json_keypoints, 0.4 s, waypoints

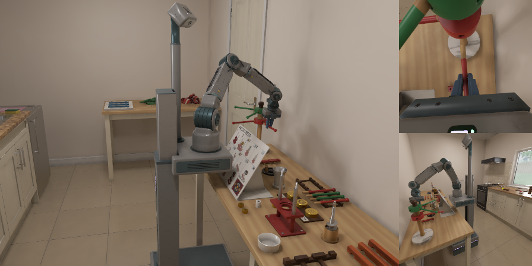R 535 301 213, -1 26 -97, 100 4 0, 11. Base. Camera -288 -1566 760, 19 94 -29, 98 -19 1
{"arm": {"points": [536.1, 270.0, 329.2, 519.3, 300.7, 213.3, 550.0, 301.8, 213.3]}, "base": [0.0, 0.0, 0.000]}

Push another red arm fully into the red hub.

{"arm": {"points": [536.1, 280.8, 331.8, 525.2, 312.4, 216.1, 545.2, 312.8, 216.0]}}
